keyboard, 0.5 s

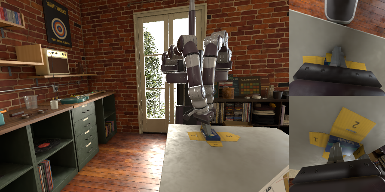R 314 317 709, 32 94 12, -39 2 92, 0. L 347 338 822, 0 100 6, 99 0 -13, 0. Base. Camera 1211, -1 16 99, 100 4 0

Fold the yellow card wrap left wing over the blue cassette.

L> r11 s7 i1
